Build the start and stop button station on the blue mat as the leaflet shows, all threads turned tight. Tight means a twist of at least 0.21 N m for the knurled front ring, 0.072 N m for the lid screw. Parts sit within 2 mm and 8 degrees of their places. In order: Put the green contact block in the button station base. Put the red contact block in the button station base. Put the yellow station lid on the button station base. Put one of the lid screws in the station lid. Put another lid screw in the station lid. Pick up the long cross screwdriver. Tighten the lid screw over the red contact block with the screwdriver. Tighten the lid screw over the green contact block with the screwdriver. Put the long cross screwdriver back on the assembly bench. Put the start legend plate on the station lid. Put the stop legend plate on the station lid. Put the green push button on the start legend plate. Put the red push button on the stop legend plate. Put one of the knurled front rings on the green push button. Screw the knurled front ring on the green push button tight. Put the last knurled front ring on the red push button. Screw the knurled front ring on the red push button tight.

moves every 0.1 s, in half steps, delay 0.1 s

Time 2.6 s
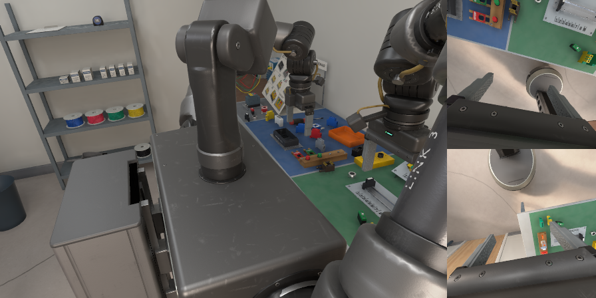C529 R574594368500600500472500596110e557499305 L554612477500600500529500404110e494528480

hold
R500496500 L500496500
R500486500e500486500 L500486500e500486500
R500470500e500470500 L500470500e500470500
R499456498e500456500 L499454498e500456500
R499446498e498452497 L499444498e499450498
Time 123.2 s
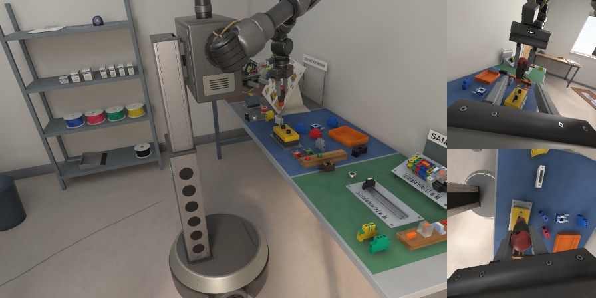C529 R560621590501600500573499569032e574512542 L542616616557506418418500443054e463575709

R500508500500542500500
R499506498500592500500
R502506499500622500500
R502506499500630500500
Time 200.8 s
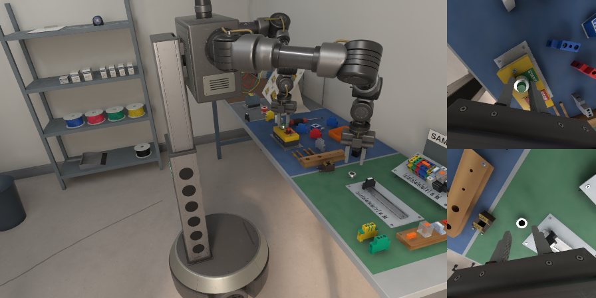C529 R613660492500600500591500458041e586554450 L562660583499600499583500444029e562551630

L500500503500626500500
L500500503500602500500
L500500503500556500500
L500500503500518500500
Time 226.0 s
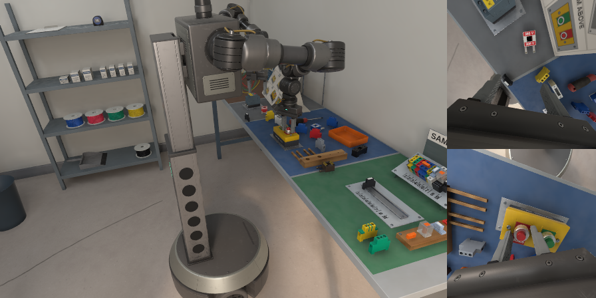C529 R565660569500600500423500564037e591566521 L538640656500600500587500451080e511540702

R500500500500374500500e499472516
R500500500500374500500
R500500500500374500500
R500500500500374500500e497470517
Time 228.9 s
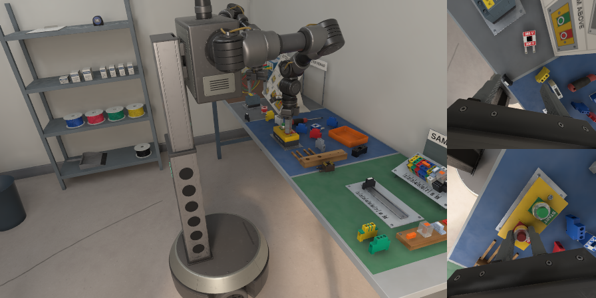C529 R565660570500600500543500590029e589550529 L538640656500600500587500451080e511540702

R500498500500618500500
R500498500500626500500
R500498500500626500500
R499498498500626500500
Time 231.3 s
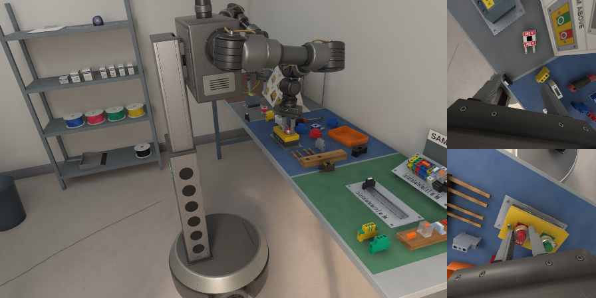C529 R565660569500600500426500567029e590566521 L538640656500600500587500451080e512540702

R500498500500506500500
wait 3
R500498500500500500510
R500498500500500500508
hold
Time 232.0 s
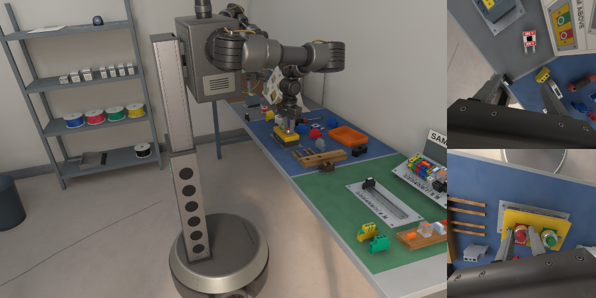C529 R565660569500600500437500578029e591566521 L538640656500600500587500451080e511540702

hold
R500500500500492500500
R500500500500452500500
R500500500500408500500e500478513
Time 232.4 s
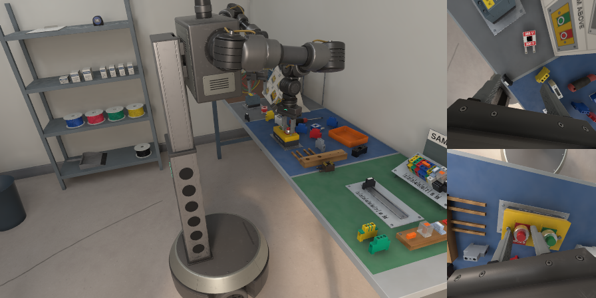C529 R565660569500600500436500577037e591566521 L538640656500600500587500451080e511540702

R500500500500382500500
R500500500500374500500
R500500500500372500500e497472517
R500500500500374500500
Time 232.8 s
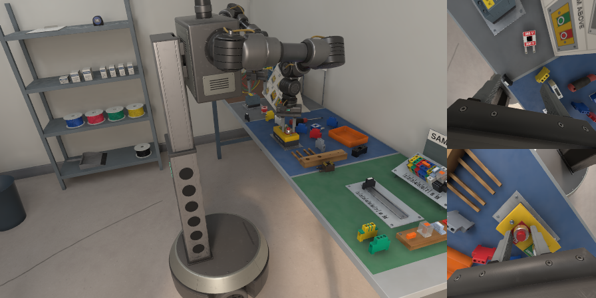C529 R565660570500600499401500516037e590562523 L538640656500600500587500451080e511540702

R500498500500374500500
R500500500500374500500e498470514
R499500498500374500500
R499500498500374500500
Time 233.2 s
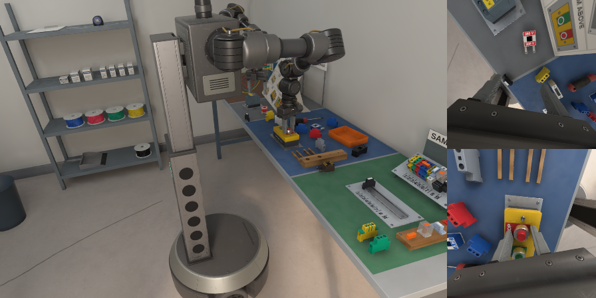C529 R565660570500600500423500436037e590556526 L538640656500600500587500451080e512540702

R499498498500374500500e493472518
R500498500500372500500e498486507 Le500502500
R500498500500372500500
R500500500500374500500e502502496 Le502500499
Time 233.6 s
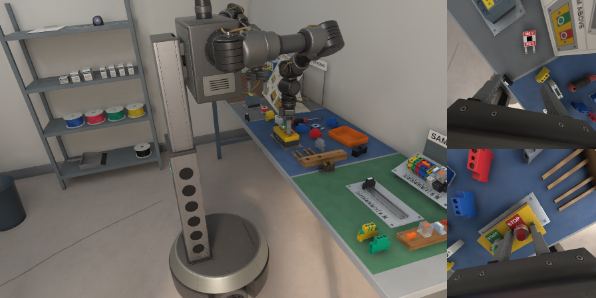C529 R565660570501600500499500400037e589551529 L538640656500600500587500451080e511540702

R502502499500374500500
R500500500501374502500e500500497 Le500498500
R500498500500372500500e502502496 Le500500500
R500500500500372500500
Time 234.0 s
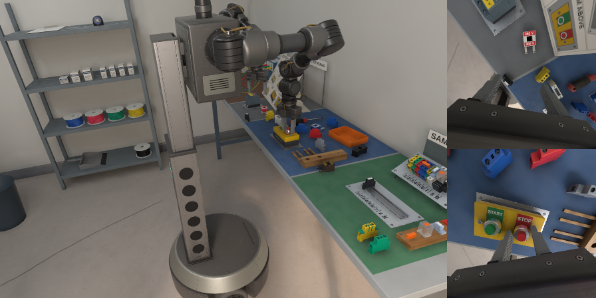C529 R565660570500600500575500434037e589551529 L538640656500600500587500451080e511540702

R500500500500374500500e500504497 Le500498500
R500500500500374500500
R499500498500374500500e502508493 Le502496499
R500500500500374500500
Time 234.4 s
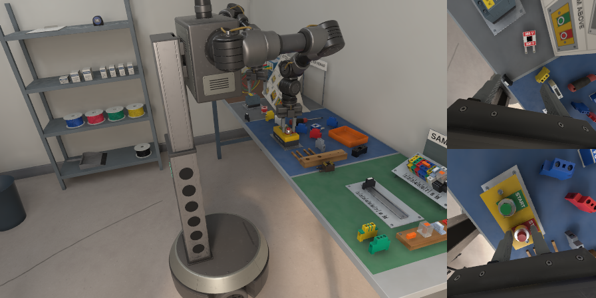C529 R565660570500600500599500514037e589551529 L538640656501600500587500451080e511540702

R500500500501374502500e499504496
R500498500500382500463e500498500 Le500502500
R499500498500422500500
hold
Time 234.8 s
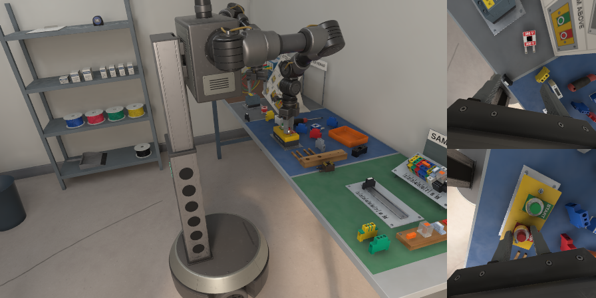C529 R565660570500600500555500583037e589551529 L538640656500600500587500451080e512540702

R500500500500492500500
R500500500500508500500
R500500500500548500500
R500500500500592500500
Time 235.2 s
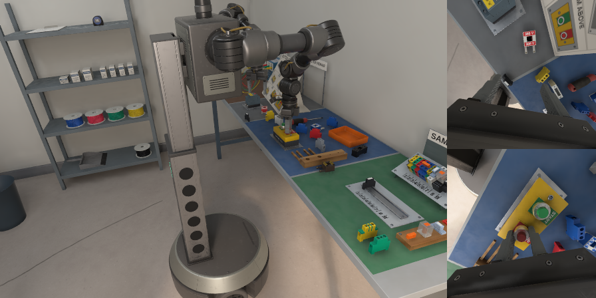C529 R565660570500600500543500590029e589551529 L538640656500600500587500451080e512540702

R500500500500618500500
R500500500500626500500
R499500498500628500500
R499500498500626500500
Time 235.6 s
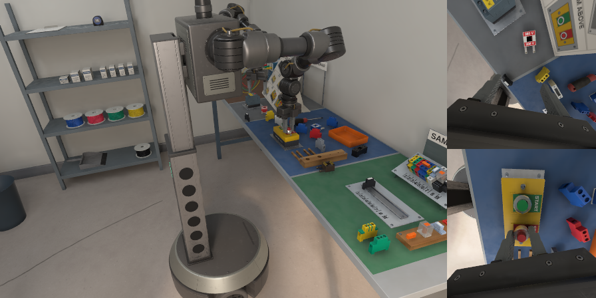C529 R565660570500600500592500540029e590556526 L538640656500600500587500451080e512540702

R499500498500626500500e502522489
R499500498500626500500
R499500498500626500500
R497500500500626500500
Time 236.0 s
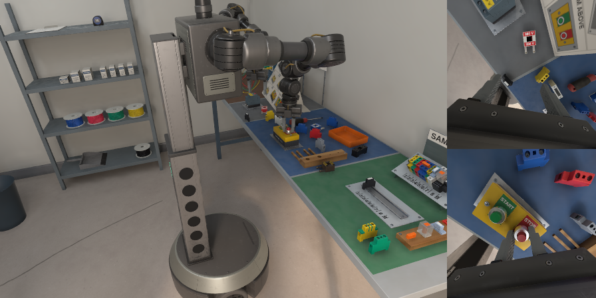C529 R566660570500600500590500456029e591561523 L538640656500600500587500451080e512540702

R497500500500628500500e498522494
R497500500500628500500e500502500
R497500500500626500500
R497500500500624500500e500496503
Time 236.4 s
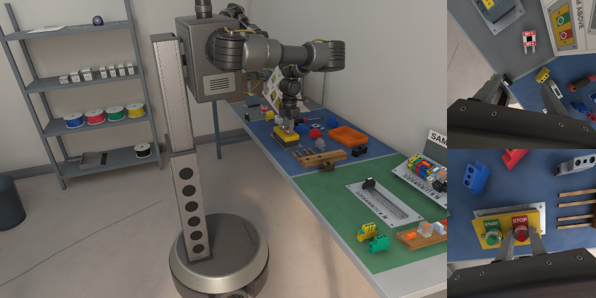C529 R566660570500600500525500403029e591565521 L538640656500600500587500451080e512540702

R497500500500626500500e500496503
R497500500500626500500
R498500501500630500500e500498503
R500500500500630500500
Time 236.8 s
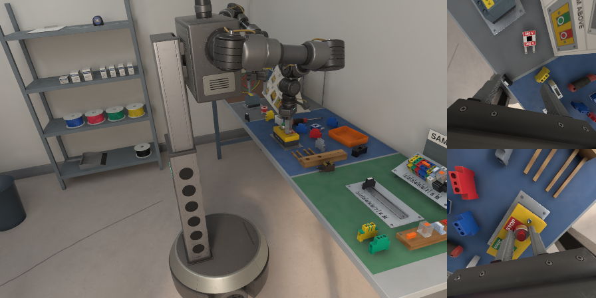C529 R565660570500600500445500417029e590565522 L538640656500600500587500451080e512540702

R500500500500628500500e502496499
R500500497500630500500e500500500
R499500498500630500500
R499500498500630500500e500502497
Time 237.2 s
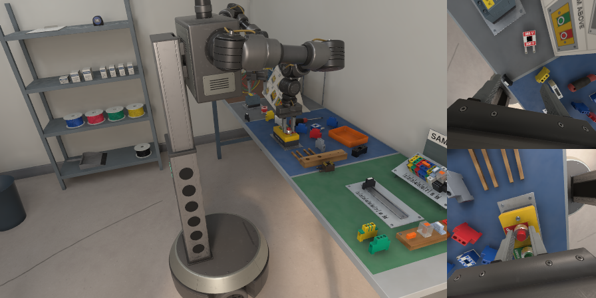C529 R565660570500600500401500488030e590565522 L538640656500600500587500451080e512540702

R498500501500630500500e502496499
R497500500500622500500
R498500501500582500500
R498500501500536500500
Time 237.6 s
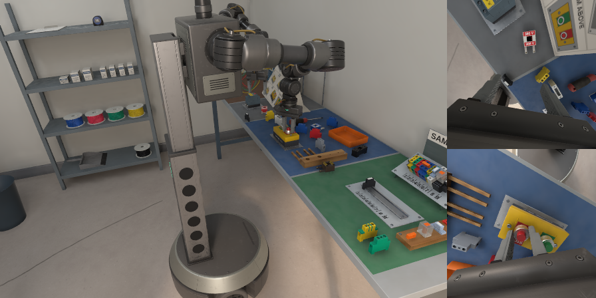C529 R566660569500600499426500567029e590565521 L538640656500600500587500451080e512540702

hold
hold
R498500501500502500510
R498500501500502500509
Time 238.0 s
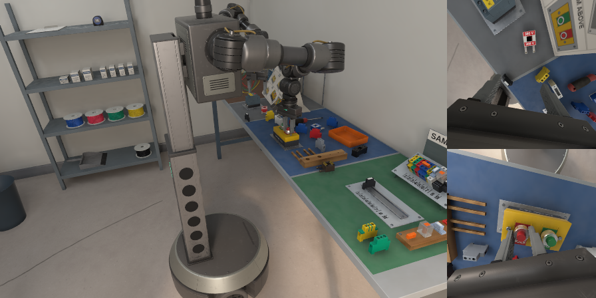C529 R566660569500600499436500577029e590567521 L538640656500600500587500451080e512540702

hold
R500500500500502500500
R500494497500502500540
R501464494500500500540
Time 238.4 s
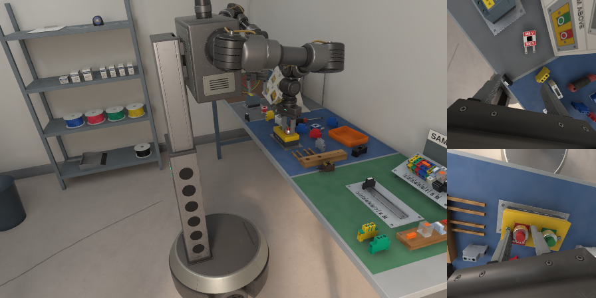C529 R565661570500600499437500578038e590567521 L538640656500600500587500451080e512540702

R504436485500500500540e513434490
R512436446500500500527e522420456
R520458403e527436415
R524476378
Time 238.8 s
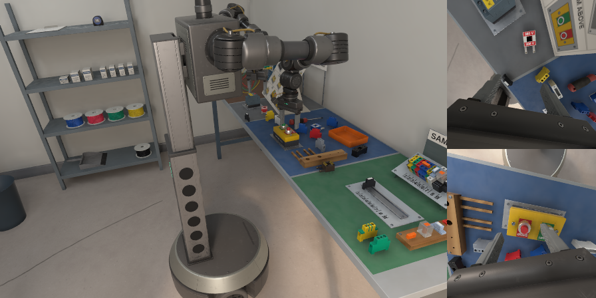C529 R566651566500600499437500578080e593557518 L538640656500600500587500451080e512540702

R528480373
R529480374
R526482374500500500500
R524482375e489480361
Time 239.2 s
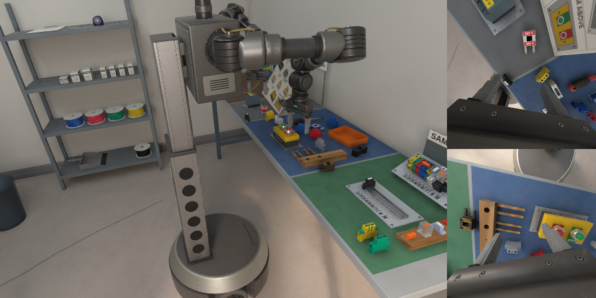C529 R572647541500600500437500578080e596551493 L538640656500600500587500451080e511540702

R526482374e477476358
R526482374e465476359
R526482374e453480356
R526482377e441486360
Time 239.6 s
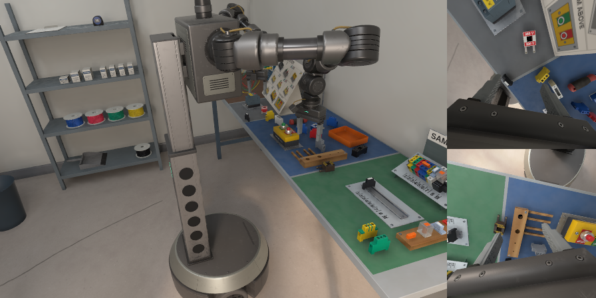C529 R577643516500600500437500578080e592547465 L538640656500600500587500451080e511540702

R523482383e436486376
R515490422
hold
hold
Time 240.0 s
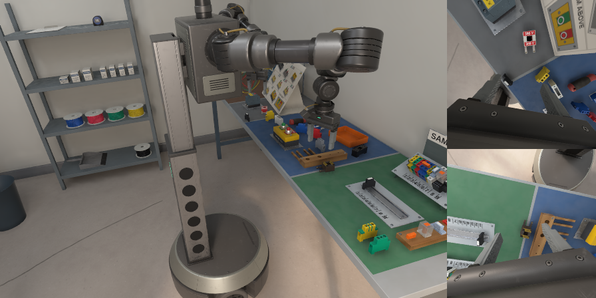C529 R581640495500600500437500578080e581544440 L538640656501600500587500451080e511540702

hold
R501500502
hold
hold
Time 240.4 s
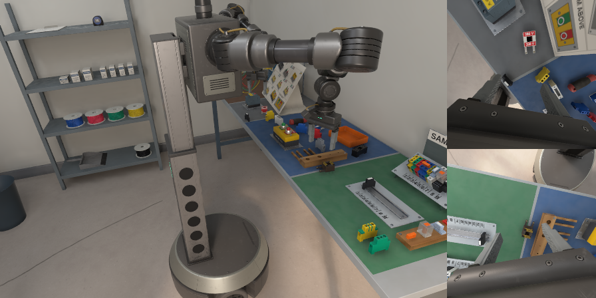C529 R581640495500600500437500578080e581544440 L538640657500600500587500451080e512540702

hold
hold
hold
hold
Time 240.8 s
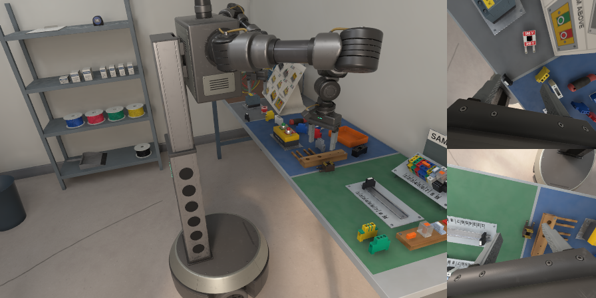C529 R581640494500600500437500578080e581544440 L538640656500600500587500451080e512540702

hold
hold
hold
hold
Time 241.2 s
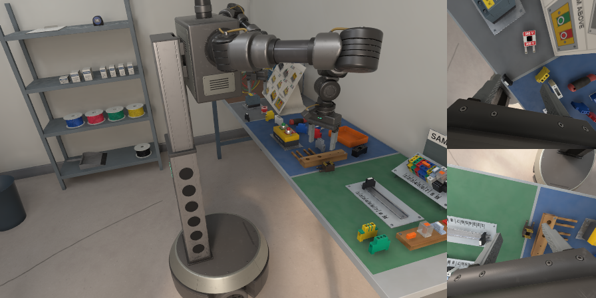C529 R581640494500600500437500578080e581544440 L538640656500600500587500451080e512540702

hold
hold
hold
hold
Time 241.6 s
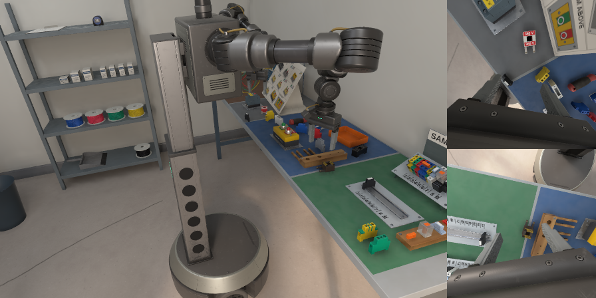C529 R581640494500600500437500578080e581544440 L538640656500600500587500451080e512540702

done
